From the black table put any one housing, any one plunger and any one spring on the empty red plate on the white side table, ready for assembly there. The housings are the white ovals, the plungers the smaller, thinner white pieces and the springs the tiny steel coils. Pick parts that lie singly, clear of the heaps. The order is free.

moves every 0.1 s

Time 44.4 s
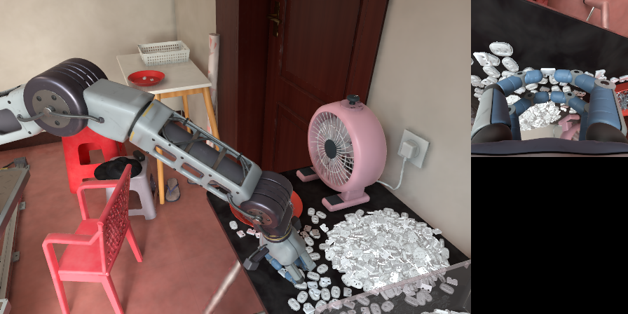C533 R533661392527594522438500578015t518483631i518514631m482509629r482491629e431564397

R500506500
R500512500
R500514500
R500510500
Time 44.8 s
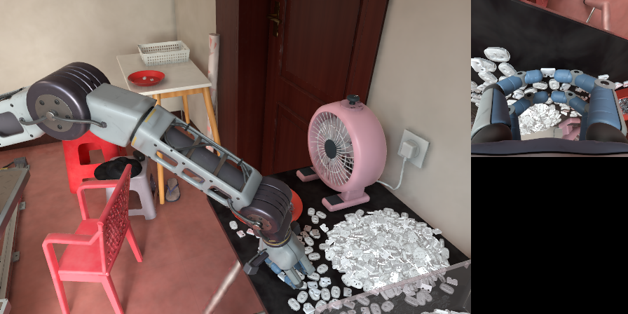C533 R533665392527594522438500578015t518483631i518514631m482510629r482490629e432566397

R500506500
hold
Rt500503499i500495498m500499500r500501500
R500501500t500504498i500494497m500498499r500502499
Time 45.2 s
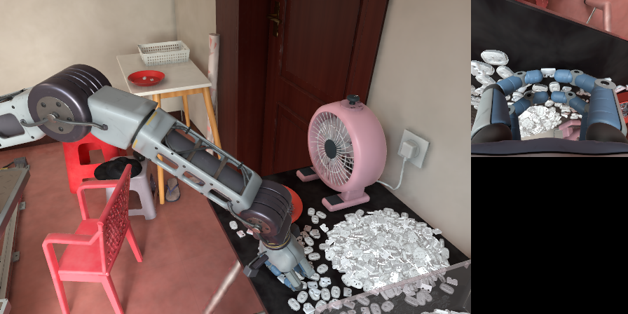C533 R533666392527594522438500578015t518484631i518515631m482509629r482491629e432566397

Rt500503499i500495498
Rt500501499i500498499m500500499r500500499
R500500500t500499500i500501500m500502501r500498501
hold
Rt500498500i500502500m500503501r500497501
Rt500498500i500503500m500504500r500496500
Rt500496500i500505500m500509501r500491501
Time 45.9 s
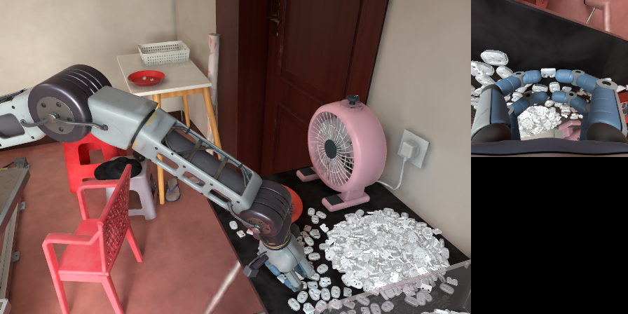C533 R533666392527594522438500578020t518481631i518517631m482512629r482488629e433566397

Rt500498500i500503500
Ri500502500
Rm500503501r500497501
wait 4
R500498500
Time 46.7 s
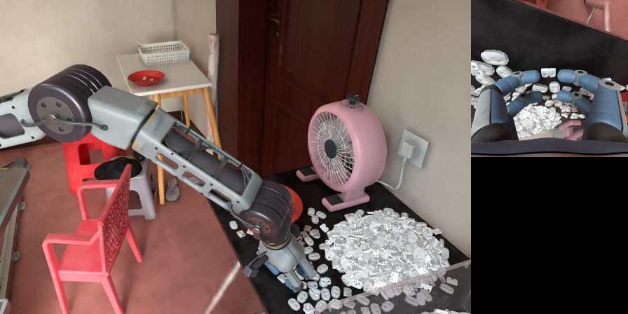C533 R533666392527594522438500578024t518480631i518519631m482519630r482481630e433566397

R500494500
R500489500
R500481500499501501500
R499475501499504501500
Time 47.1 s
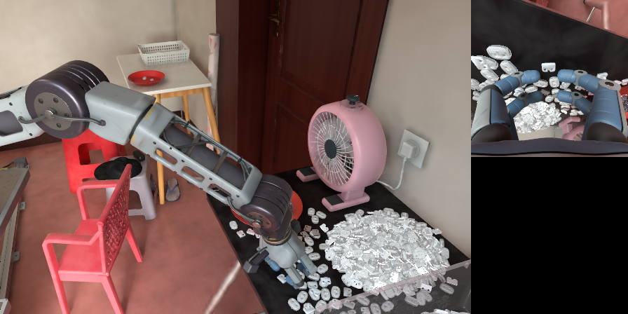C533 R533663392527594522438500578024t518480631i518519631m482519630r482481630e432564397

R495471506499509502500
R492472508498514502500
R494482507498510502500
hold
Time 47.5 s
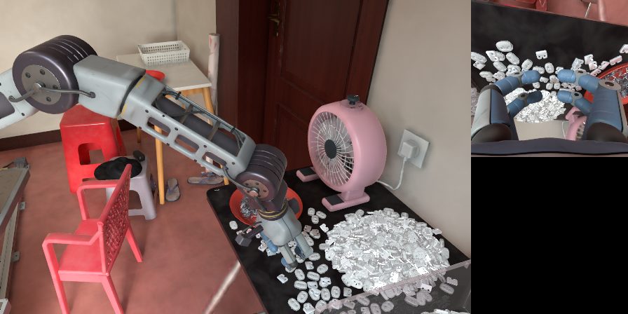C533 R530651394528595515450501587024t518480631i518519631m482519630r482481630e428554401

R500501500
hold
R498500502t500503500i500498500m500498500r500502500
R492498515500502500500
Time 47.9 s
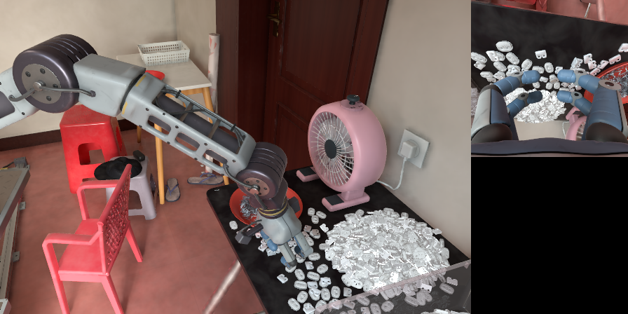C533 R530652394527595515450500587023t518480631i518519631m482519630r482481630e428554401

R484495530500503501500t500503499i500496499m500497499r500503499
R477491543500505501500t500501500i500499500m500499500r500501500
R473492550500506502500t500499500
R471492556500507502500t500501500i500497499m500497499r500503499
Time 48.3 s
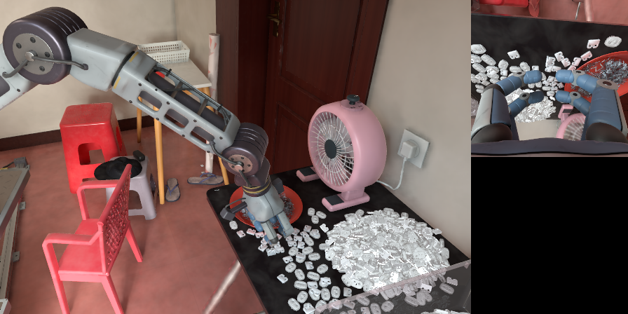C533 R522649410527595513456500590018t518483630i518517630m482517630r482483630e422544410

R471495557500507502500t500501500i500499500m500499500r500501500
R472496557499508502500t500501500
R473497558499508502500t500503499i500496499m500497499r500503499
R474498559500508502500t500499500i500500501m500500501r500500501
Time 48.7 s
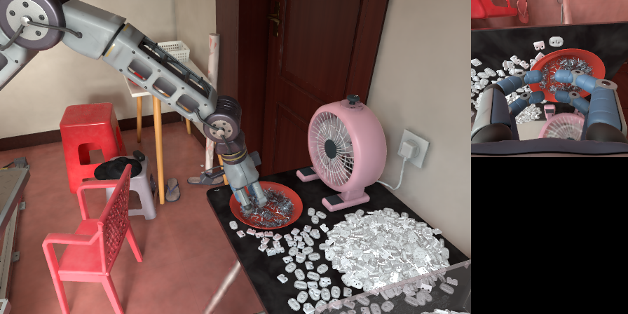C533 R510647433526596509466500594016t518484630i518515630m482516630r482484630e415534423

R474499558500508502500t500502499i500497499m500497499r500503499
R475502557500508502500t500500501i500501501m500500501r500500501
R476504555499508501500
R479509548499506501500m500501501r500499501
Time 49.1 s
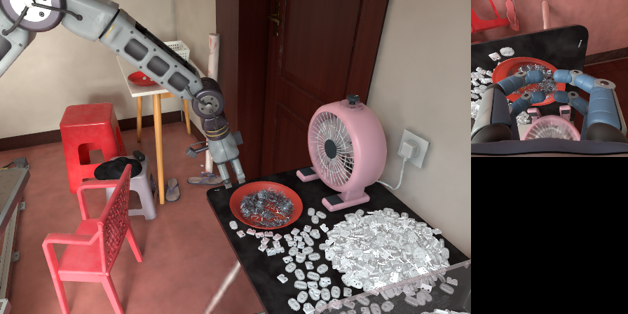C533 R501647454525597507476500597013t518485630i518514630m482514630r482486630e410530436

R482515540500505501500
R488521526501504501500
R494524515500503501500
R498517506
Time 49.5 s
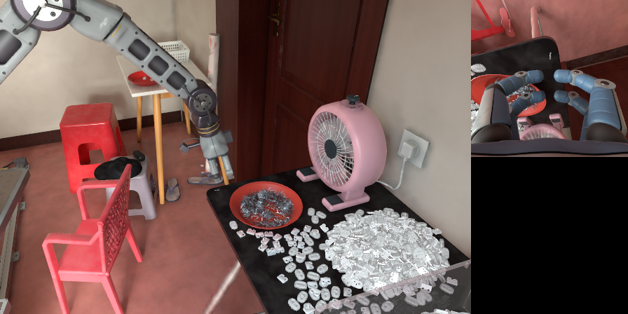C533 R494654468524597504483500598014t518485631i518514631m482515631r482485631e411533443

hold
hold
hold
R500507500500502500500
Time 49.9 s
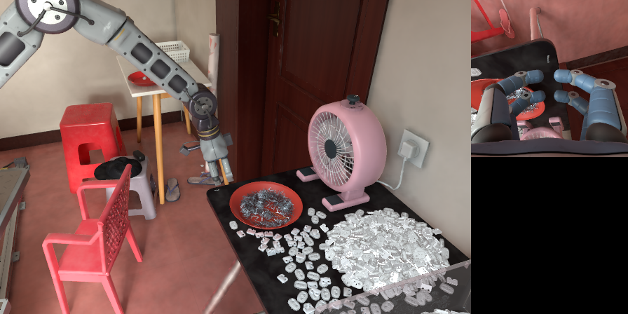C533 R494657469524597504484500599014t518485631i518514631m482515631r482485631e411534444

R500514499500504500500
R500519499500504500500
R500518499
R500518499500501500500
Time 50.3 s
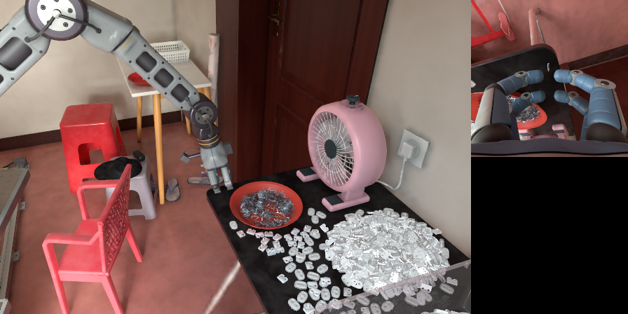C533 R494665469524597503488500599014t518485631i518515631m482515631r482485631e414538445

R500514499
R500509500
hold
hold
Rt500504500i500497500m500496500r500504500
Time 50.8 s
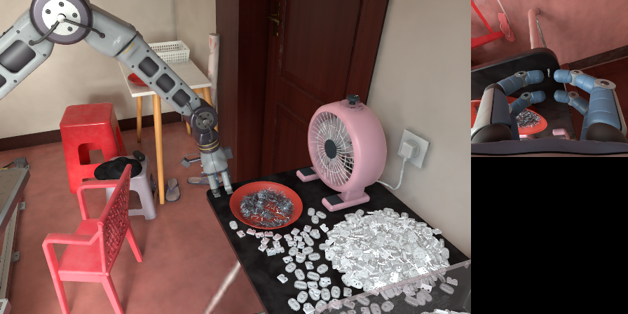C533 R494667469524597503488500599014t518485630i518514630m482515631r482485631e416540446

R500500500t500505500i500495500m500495500r500505500
Rm500495500r500505500
Rt500504501i500496501m500495500r500505500
Ri500495500m500495500r500505500
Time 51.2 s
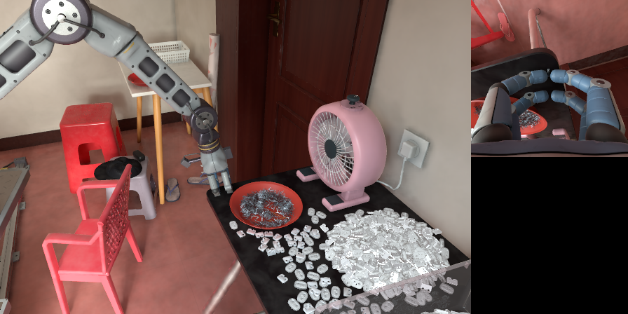C533 R494667469524597503488500599004t518490630i518510630m482510631r482490631e416540446

Rt500503500i500495500m500495500r500505500
Rt500504500m500496500r500504500
Rt500502500i500499500m500499500r500501500
Rt500502499i500496498m500496497r500504497
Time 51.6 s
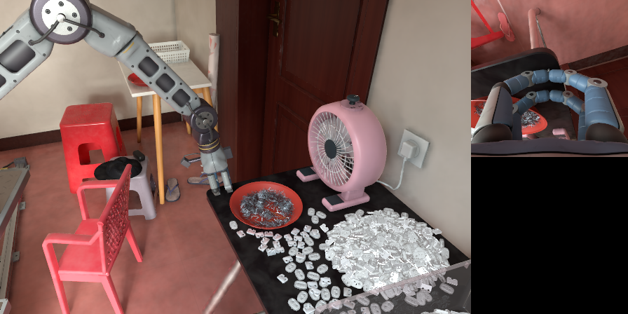C533 R494667469524597503488500599000t518493631i518507631m482507632r482493632e416539445

Rt500503497i500493496m500493495r500507495
Rt500504496i500491494m500491494r500509494
hold
Rt500505497m500491495r500509495
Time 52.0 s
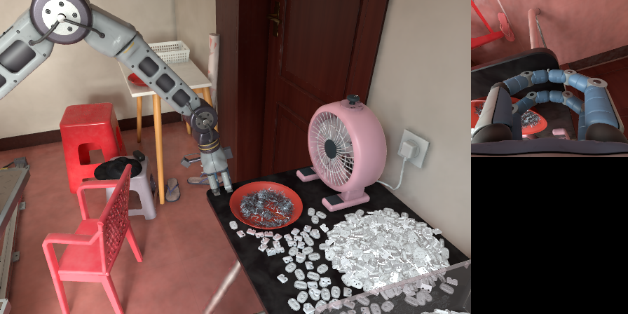C533 R494667469524597503488500599000t518492630i518506630m482506630r482494630e416540446

Rt500504498i500494497m500494497r500506497
Rt500502499i500496498m500496498r500504498
hold
R500498500
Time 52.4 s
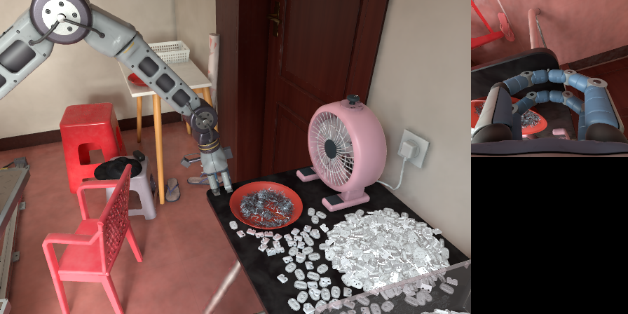C533 R494667469524597503488500599000t518492630i518506631m482506630r482494630e416540446

R500494500
R500491500
R500490500
R500487500
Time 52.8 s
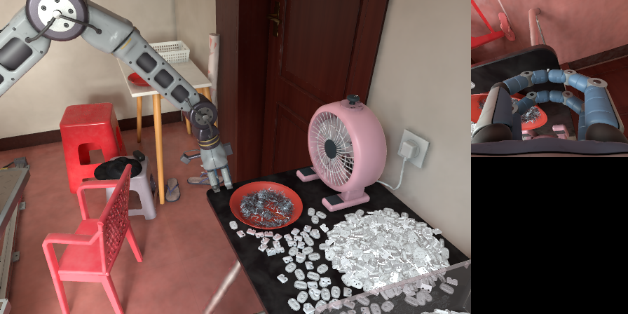C533 R494664469524597503488500599000t518492630i518506631m482506630r482494630e414538445

R500482500
R500475500
R500470500
R500468500
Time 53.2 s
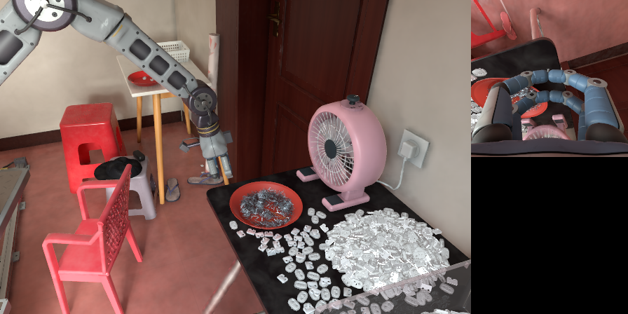C533 R494655469524597503488500599000t518492630i518506631m482506630r482494630e410533444

R500470500
R500478500
R500490500
R500498500
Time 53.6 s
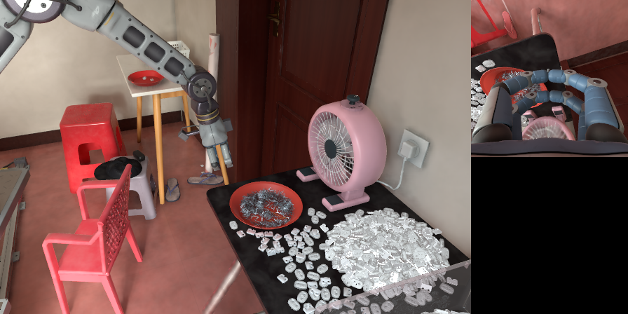C533 R494646469524597503488500599000t518492630i518506631m482506630r482494630e406529443

hold
hold
B500502501
B499506503
B497513506
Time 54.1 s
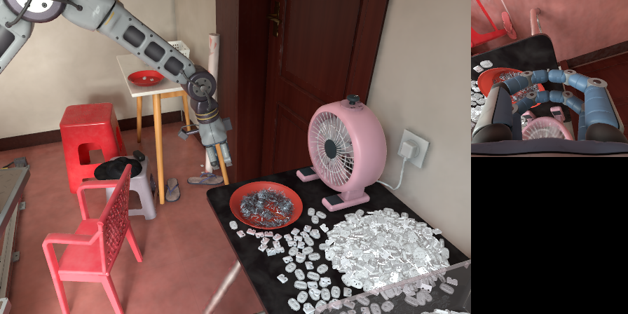C533 R493646471524597503488500599000t518492630i518506631m482506630r482494630e406529444

B496520509
B495528513
B493534516
B492541519
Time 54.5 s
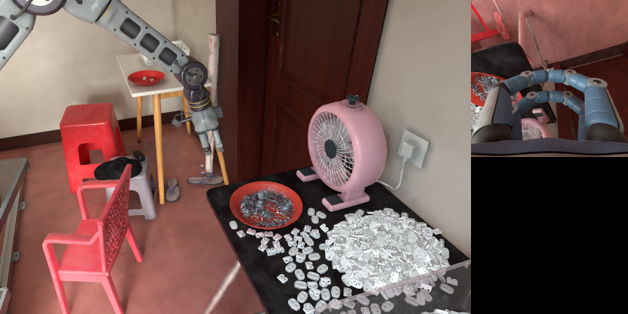C533 R487646488524597504485500599000t518492630i518506631m482506630r482494630e401529459

B493547522
B493553524
B492557526
B493562528
